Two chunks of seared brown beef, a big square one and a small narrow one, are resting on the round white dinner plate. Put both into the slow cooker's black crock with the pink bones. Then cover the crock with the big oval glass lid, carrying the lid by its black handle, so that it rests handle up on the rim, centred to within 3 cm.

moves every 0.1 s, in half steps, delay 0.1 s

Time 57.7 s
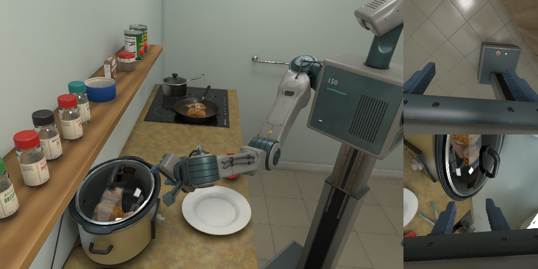C530 R475641430446558561428431502046e557639466 L636642366500600500433500575110e697522384

hold
hold
hold
hold
hold
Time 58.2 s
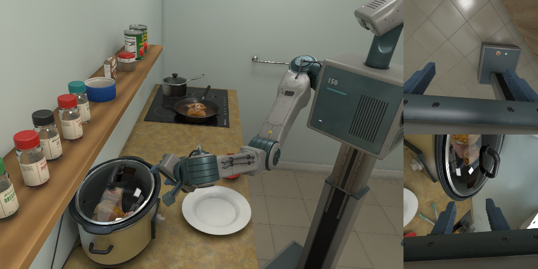C530 R475641430446558561428431502046e557639466 L636642366500600500433500575110e697522384

done
